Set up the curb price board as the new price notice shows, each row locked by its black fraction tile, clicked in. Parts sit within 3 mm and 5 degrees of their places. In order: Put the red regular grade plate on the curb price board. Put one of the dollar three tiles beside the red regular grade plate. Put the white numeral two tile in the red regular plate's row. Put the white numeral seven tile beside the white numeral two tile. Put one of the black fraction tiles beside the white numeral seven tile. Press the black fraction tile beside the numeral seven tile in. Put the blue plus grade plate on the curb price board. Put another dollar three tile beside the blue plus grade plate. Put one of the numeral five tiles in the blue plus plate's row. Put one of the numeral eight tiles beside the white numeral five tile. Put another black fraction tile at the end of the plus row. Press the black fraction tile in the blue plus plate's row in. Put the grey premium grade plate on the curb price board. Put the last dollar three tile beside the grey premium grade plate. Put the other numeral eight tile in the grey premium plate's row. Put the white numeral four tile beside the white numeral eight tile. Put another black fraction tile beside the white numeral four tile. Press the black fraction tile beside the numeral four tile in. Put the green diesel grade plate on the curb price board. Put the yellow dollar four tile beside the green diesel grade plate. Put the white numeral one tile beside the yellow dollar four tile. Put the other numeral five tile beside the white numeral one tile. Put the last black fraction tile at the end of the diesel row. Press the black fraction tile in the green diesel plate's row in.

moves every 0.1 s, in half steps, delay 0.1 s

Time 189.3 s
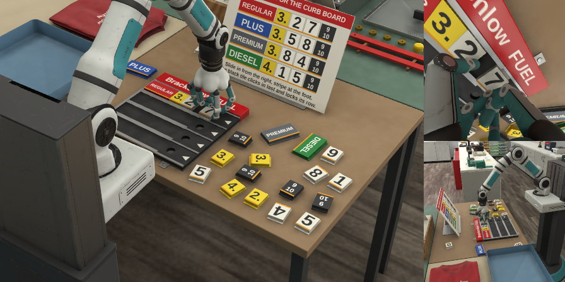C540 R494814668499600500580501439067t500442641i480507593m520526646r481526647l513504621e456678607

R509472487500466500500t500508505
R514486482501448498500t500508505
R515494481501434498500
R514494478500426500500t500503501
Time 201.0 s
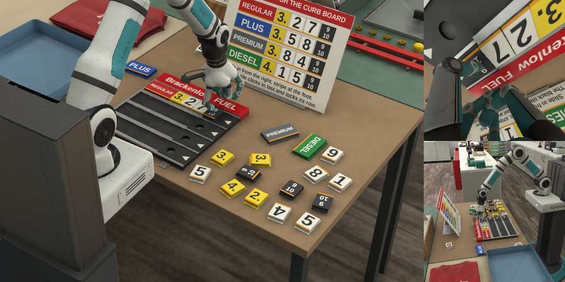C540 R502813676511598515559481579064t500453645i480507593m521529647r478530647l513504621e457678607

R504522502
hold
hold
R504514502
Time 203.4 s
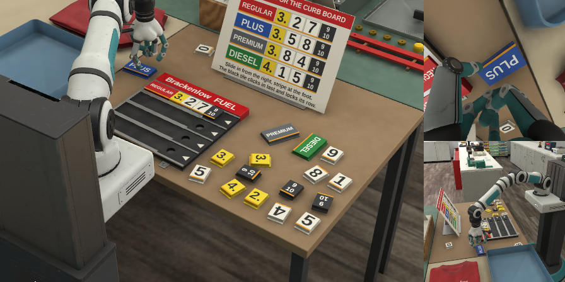C540 R443814733500600499553501585064t500453645i480507593m521529647r478530647l513504621e433713639

hold
R501498498
hold
R499498497
R498508495
R498518495
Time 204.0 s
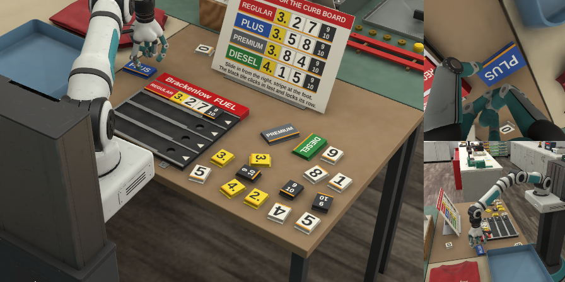C540 R443815733499600499553501585064t500453645i480507593m521529647r478530647l513504621e433714639

R498524495499498502500
R500524496
R502518496500500500500
R501510498
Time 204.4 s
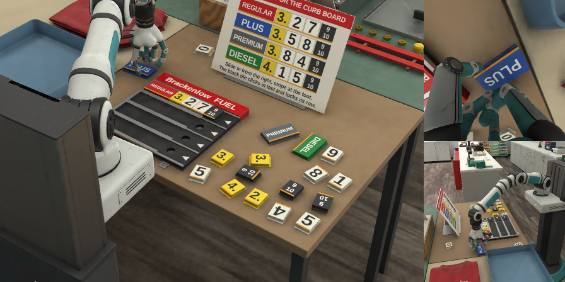C540 R442820732499600498552502585064t500453645i480507593m521529647r478530647l513504621e433717640

R499502497
hold
hold
hold
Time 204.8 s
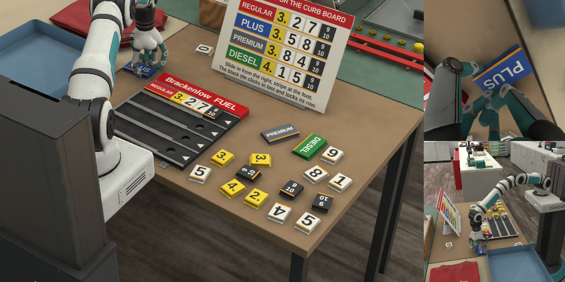C540 R442821732499600498552502585064t500453645i480507593m521529647r478530647l513504621e433717640

hold
hold
R502496496
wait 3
Rt500503503m497495500r503496500
hold
Rt500504503r503496500
Rt500508501
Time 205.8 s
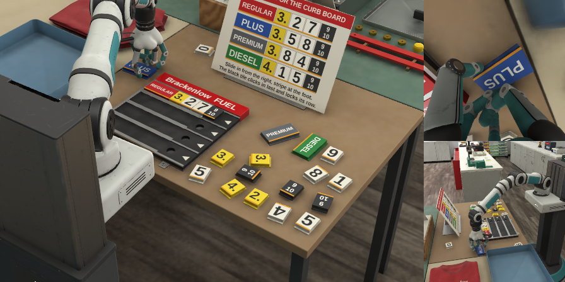C540 R442821732499600498552502585057t500456648i480507593m519526647r480527647l513504621e433717640

Rt500510500
Rt500511499
Rt500513497m499499499r501498499
Rm498497498r502495498
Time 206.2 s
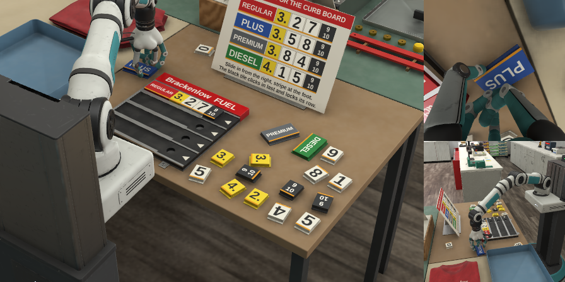C540 R442821732499600499552502585053t500462649i480507593m519527648r481527648l513504621e433717640

Rt500511497m498495498r503492497
Rm498492497r502491497
Rm498490497r502490497
Rm499490497r501490497
R502496496
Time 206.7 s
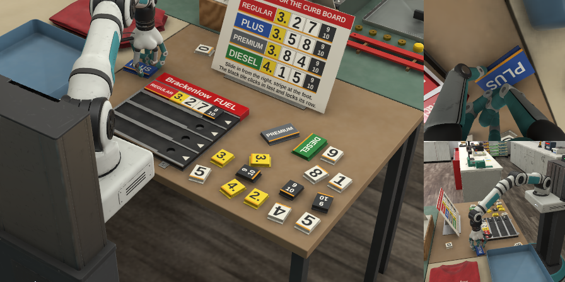C540 R442821732499600499552502585053t500464649i480507593m519528647r481528648l513504621e433717640

R500480496
R500460496
R505444491
R514442478
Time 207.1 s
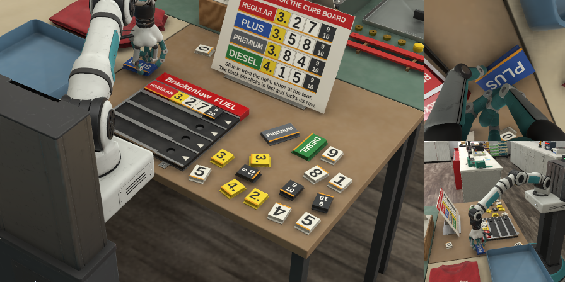C540 R442816732499600499552502585053t500464649i480507593m519527647r480527647l513504621e433712639

R531454453501502498500
R548472428
R560482410501502498500
R567484402501502498500
